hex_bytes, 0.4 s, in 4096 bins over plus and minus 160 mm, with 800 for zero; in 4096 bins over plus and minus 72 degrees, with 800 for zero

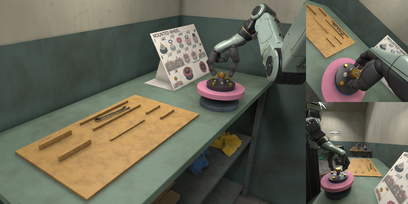R 291 345 1080, -1 100 0, -93 -1 38, 48, tips 20 22 149, 31 89 150, 8 89 150, -13 48 80. Base. Camera 493, 0 41 91, 100 0 0

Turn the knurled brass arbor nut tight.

800800800800800800ACC80383F8008007BF8008007B87FF800800800800800800
